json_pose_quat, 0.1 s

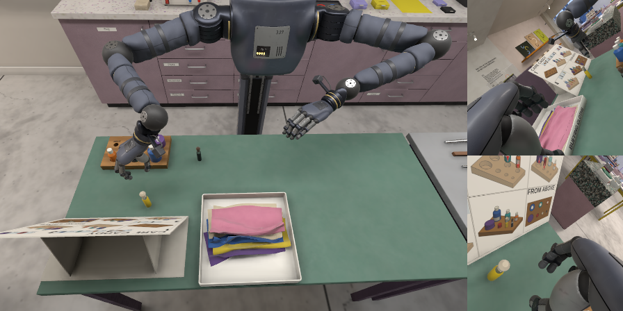R 520 -466 131, -1 1 -100, 35 -94 -1, 41, tips 15 20 124, 24 75 125, 6 77 125, -10 40 66, -21 39 60. L 430 53 205, 30 -45 -84, -41 73 -54, 65, tips 15 -7 124, 21 -87 126, 4 -87 125, -12 -88 121, -27 -89 109. Base. Camera 978 -198 826, -59 6 -80, 6 100 3
{"right": {"position": [0.520, -0.466, 0.131], "rotation": [0.004, -0.984, -0.180, 0.003], "gripper": 0.041, "thumb": [0.015, 0.020, 0.124], "index": [0.024, 0.075, 0.125], "middle": [0.006, 0.077, 0.125], "ring": [-0.010, 0.040, 0.066], "little": [-0.021, 0.039, 0.060]}, "left": {"position": [0.430, 0.053, 0.205], "rotation": [0.088, -0.249, 0.926, -0.269], "gripper": 0.065, "thumb": [0.015, -0.007, 0.124], "index": [0.021, -0.087, 0.126], "middle": [0.004, -0.087, 0.125], "ring": [-0.012, -0.088, 0.121], "little": [-0.027, -0.089, 0.109]}, "base": [0.000, 0.000, 0.000]}

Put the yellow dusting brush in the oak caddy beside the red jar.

{"right": {"position": [0.549, -0.460, 0.129], "rotation": [0.000, -0.983, -0.182, 0.000], "gripper": 0.042, "thumb": [0.015, 0.018, 0.124], "middle": [0.006, 0.075, 0.125], "ring": [-0.010, 0.040, 0.067], "little": [-0.021, 0.039, 0.059]}, "left": {"little": [-0.027, -0.090, 0.109]}}
